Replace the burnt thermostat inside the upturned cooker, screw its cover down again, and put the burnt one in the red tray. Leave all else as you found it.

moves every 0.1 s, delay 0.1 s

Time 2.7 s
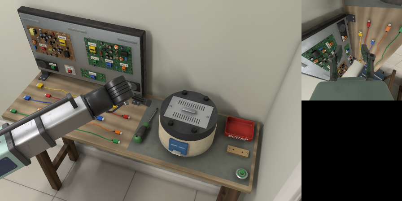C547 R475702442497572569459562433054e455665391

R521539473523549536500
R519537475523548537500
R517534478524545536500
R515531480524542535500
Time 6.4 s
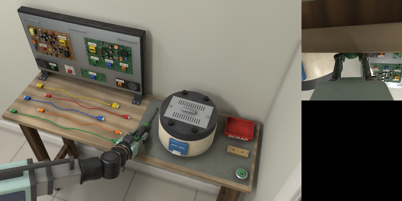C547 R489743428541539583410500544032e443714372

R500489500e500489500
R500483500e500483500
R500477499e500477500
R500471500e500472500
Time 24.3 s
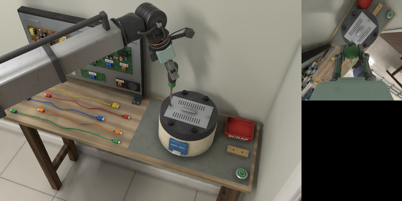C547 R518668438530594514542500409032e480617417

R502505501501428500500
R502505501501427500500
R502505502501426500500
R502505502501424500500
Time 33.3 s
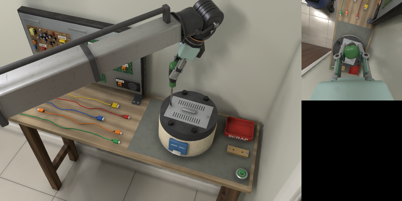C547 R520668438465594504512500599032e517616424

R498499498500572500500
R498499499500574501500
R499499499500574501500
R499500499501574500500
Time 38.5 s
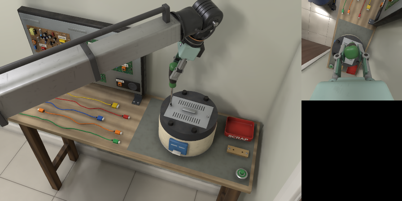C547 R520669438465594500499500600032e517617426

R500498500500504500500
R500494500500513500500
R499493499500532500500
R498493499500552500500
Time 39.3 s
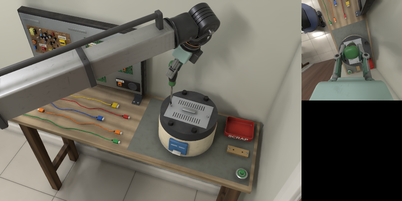C547 R519667438474594522564500577032e511615415

R499500499501574500500
R499499499501574500500
R499499500501574500500
R499499500500574500500
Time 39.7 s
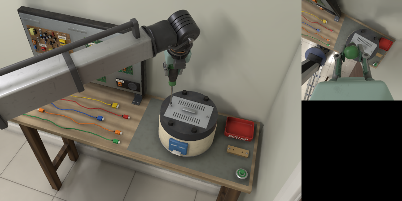C547 R519667438500594534600500502032e496616407

R499500501500573500500
R499500501500572500500
R499500501501571500500
R499499501501571500500
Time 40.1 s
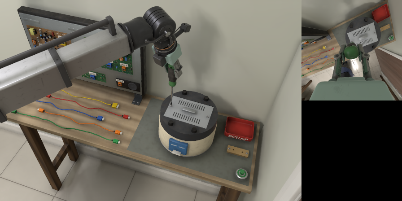C547 R518667438525594523567500426032e482616413

R499499501500571499500
R500500502500572500500
R501500502500574500500
R501500502500574500500
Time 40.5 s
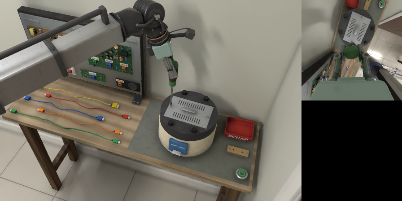C547 R518667438534594497492500400032e478616426

R501500501500575499500
R500500501500574499500
R501500501500574500500
R501500501500573500500
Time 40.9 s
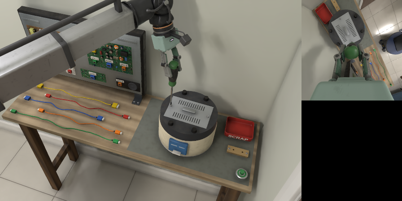C547 R518667439520594472419500441032e487616439

R501501501500555500500
R501502501499532500500
R500504501
R499506501500502500500
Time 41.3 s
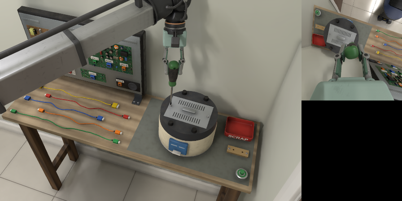C547 R519667439499594466400500504032e499616444

R499506500500481500500
R499504498500456500500
R498502498500437500500
R499502498500428500500
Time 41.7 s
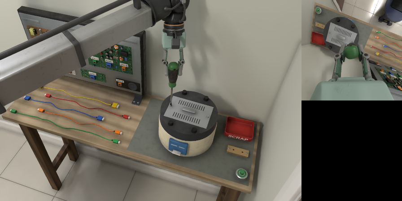C547 R519669439504594466401501489032e496617444

R499502498499425501500
R500502498499424500500
R500502498499424500500
R500502498499426500500
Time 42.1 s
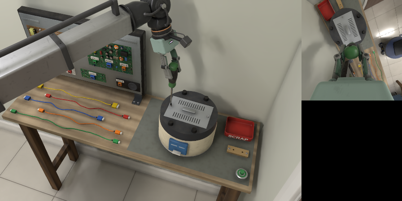C547 R518669439528594481442501419032e482617435

R500502499499427500500
R500502499498429500500
R501502499499430500500
R501502499499431500500
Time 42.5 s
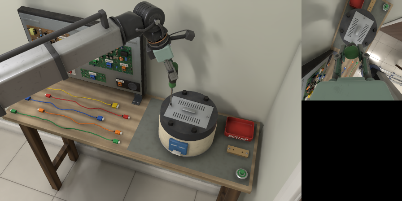C547 R518669438533594508522501402032e478618420

R501502499499431500500
R502502499499429499500
R502502500500428499500
R502502500500426500500
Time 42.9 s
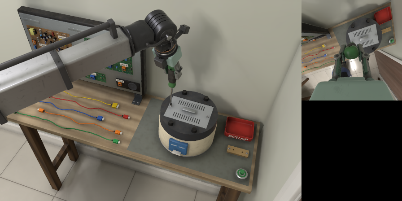C547 R518669438518594529585500447032e486617409

R502502500500425500500
R502502501500424500500
R501502501500424500500
R501502501500424500500
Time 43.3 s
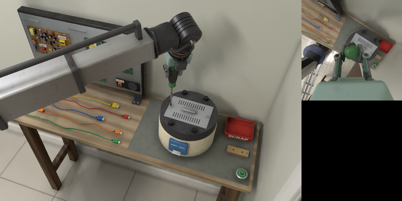C547 R519669438490594533596500529032e502617409

R501502501500424500500
R502502501500424500500
R502502501500431501500
R502502501500452501500
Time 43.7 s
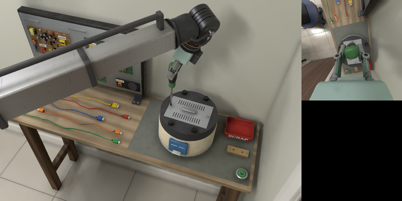C547 R519669438469594513539500592032e515617419

hold
hold
hold
hold
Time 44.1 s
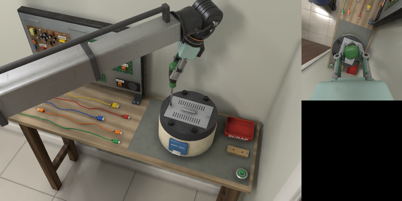C547 R520669438465594500499500600032e517617427

R500498500
R500493500
R500491500
R500491500500504500500
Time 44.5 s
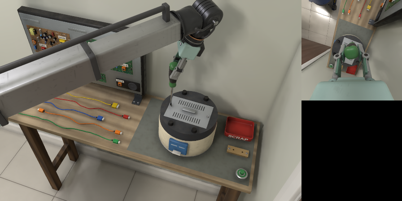C547 R520668438465594499499500600032e517617427

R499496500500524500500
R498499499500547500500
R498500498501565500500
R498499498501573500500
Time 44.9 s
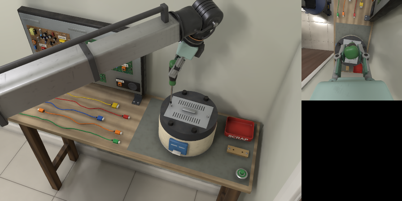C547 R519666438467594510530500595032e516615423

R499500499501575500500
R498500500500575500500
R499500499500575500500
R499499499500575501500
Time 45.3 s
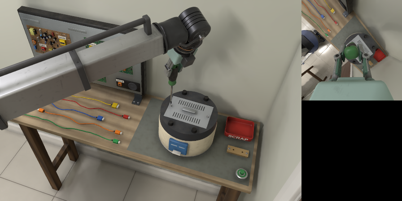C547 R519666438487594531592500539032e506615410

R499499500501574500500
R499500500501573500500
R499500501500573500500
R499500501500572500500
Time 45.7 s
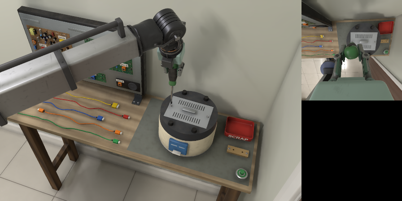C547 R518666438515594531590500456032e490615408

R499499501500572500500
R499500501501572500500
R499500501501572500500
R500500501500572500500
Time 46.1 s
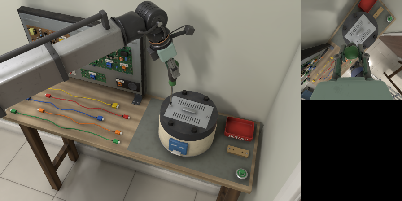C547 R518666438533594510528500404032e479615418

R501500502500573500500
R501500502500574499500
R501500501500575499500
R500500501500575500500
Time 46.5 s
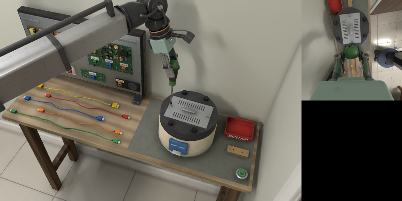C547 R518667438529594482447500415032e481615432

R501500501500575500500
R501500501500575500500
R501501501499561500500
R501502501499537500500
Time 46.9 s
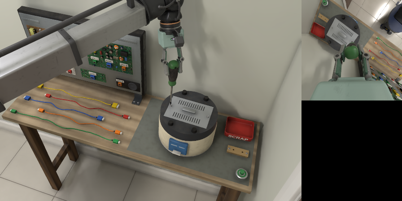C547 R519667439505594466401500485032e493615443

R500505502500516500500
R499507501
R499507500500486500500
R499505498500461500500
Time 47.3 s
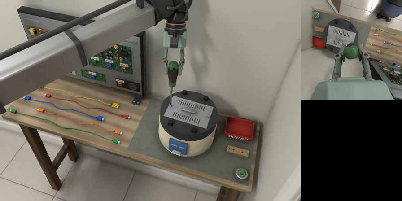C547 R519668439498594466400500507032e500617444

R499502498500440500500
R499502498500429500500
R499502498499425500500
R499502498499424500500
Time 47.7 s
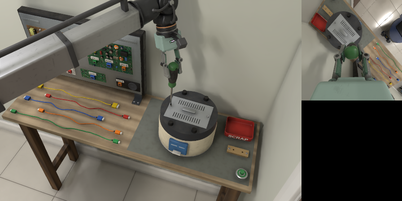C547 R518668439519594472416501445032e489617441

R500502499499424500500
R500502498499426500500
R500502499499427500500
R500502499499429500500
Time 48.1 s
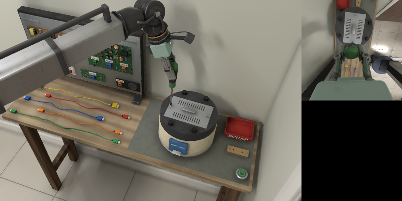C547 R518668438534594496487501401032e479617428

R501502499499430500500
R501502499499431500500
R501502499500430500500
R502502499500429500500
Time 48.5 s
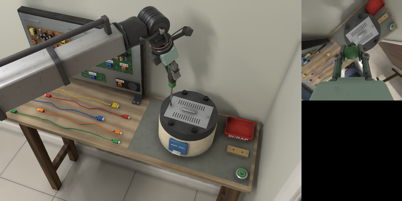C547 R518668438527594522562500422032e480617415

R502502499500428500500
R502502500500427500500
R501502500500425499500
R501502500500424499500
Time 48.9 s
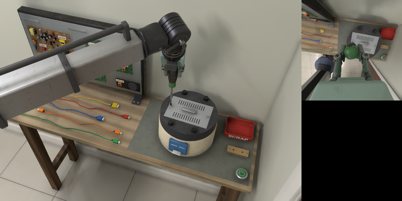C547 R519668438502594534600500493032e493617407

R501502501500424500500
R502502501500424500500
R502502501500424500500
R502502501500424500500
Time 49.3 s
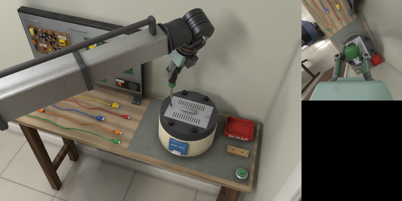C547 R519668438476594524570500572032e509617412

R502502501500428500500
R502502501500448501500
R502502501500471501500
R501502500
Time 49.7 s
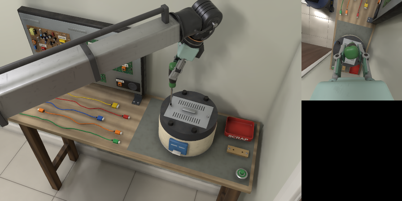C547 R519668438466594501504500600032e517617425

hold
hold
hold
R500495500
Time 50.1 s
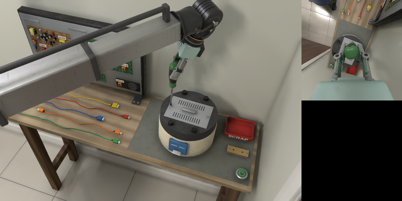C547 R520668438465594499499500600032e517617427

R500490500500504500500
R501488499500523500500
R502491497500545499500
R504496496500562500500
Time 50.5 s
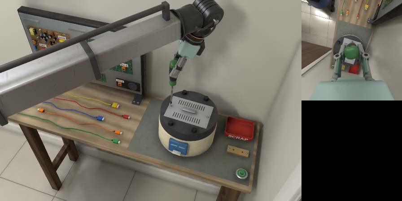C547 R520666438466594504512500599032e517615426

R506497495501569500500
R509496494501571500500
R511496494500571500500
R513495493500572500500
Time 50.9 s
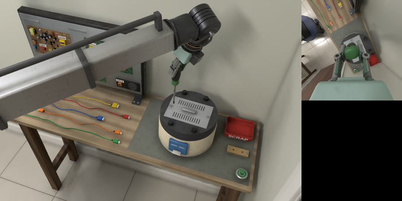C547 R522665436479594527578500562032e512614412

R514495494500572500500
R516496493501572500500
R517497492501571500500
R519499493501571500500
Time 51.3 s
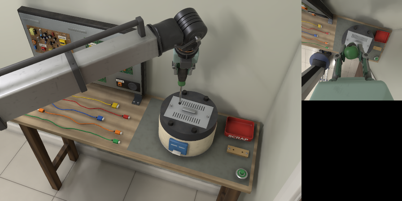C547 R527663434506594534599500484032e502613405

R519499493500572500500
R520499493500572500500
R521499493500572500500
R522500494501572500500
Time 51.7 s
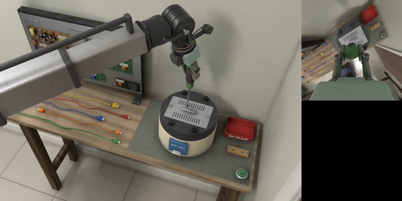C547 R533663431528594518555500416032e495613409

R522500494500572500500
R522500494500572500500
R521500494500572499500
R521501494500572499500
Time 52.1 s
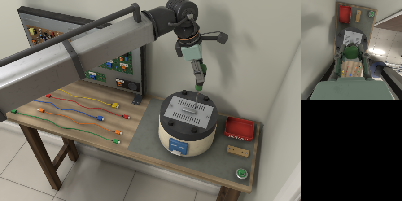C547 R541663429533594492475500403032e499612420

R520502495500572499500
R519502495500571500500
R517502496500571500500
R515501496500572500500
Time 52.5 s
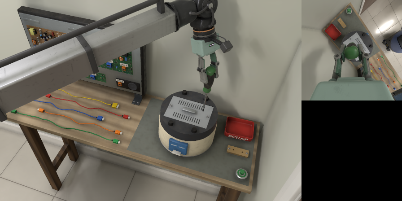C547 R547664427516594470412500453032e514613431

R513501496500572500500
R510501496500572500500
R507501497500568500500
R504503499500548501500
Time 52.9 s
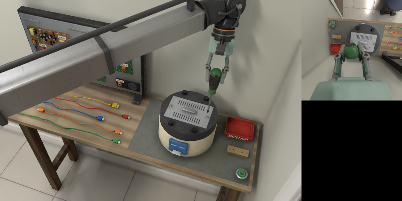C547 R551664426489594468406500533032e534613433

R502505499499526500500
R500506500
R499505500
R500503500
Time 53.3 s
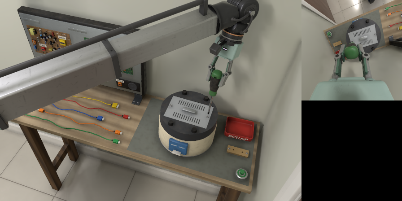C547 R552666426479594473421500562032e542614430

hold
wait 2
R500503500
R499506500
R499508500
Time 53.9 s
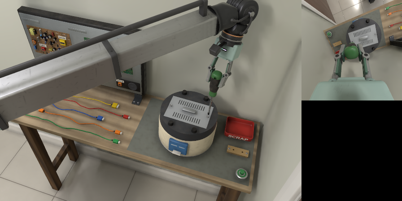C547 R552667426479594472421501562032e542615430

R499508500500496500500
R499506500500476500500
R498503499500452500500
R498502500500434500500
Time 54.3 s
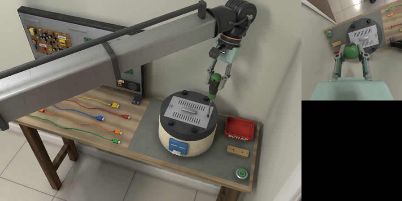C547 R552669426481594471417500556032e540618431

R498502500500427500500
R499502499500425501500
R499502499500424501500
R499502499500423500500
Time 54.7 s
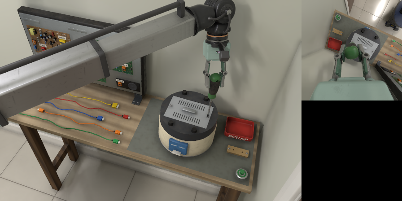C547 R551669426507594467402501481032e525618433

R499502499500423500500
R500502499499425500500
R500502499499426500500
R500502499499428500500
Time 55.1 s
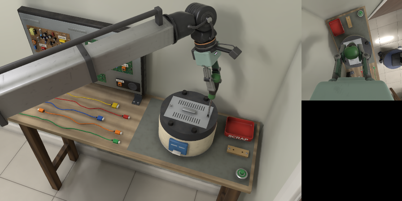C547 R551669425530594484452501412032e512618422

R501502499500429500500
R501502499500430500500
R501502500500430500500
R501502500500430500500
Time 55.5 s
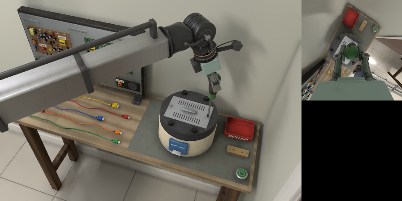C547 R551669425532594511531501405032e510618408

R501502500500429500500
R501502500500428500500
R501502500500426500500
R501502500500424500500
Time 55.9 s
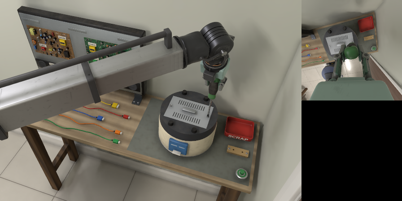C547 R551669424514594531590500457032e520618398

R502502501501424500500
R501502501501423500500
R501502501500423500500
R501502502500423500500
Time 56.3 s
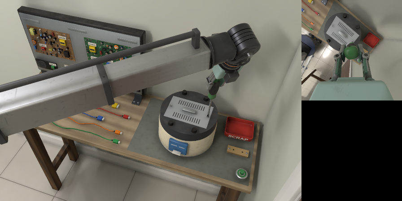C547 R552669424486594531591500541032e536617399

R502502502500424501500
R503502501500435501500
R502502500501458501500
R501502500
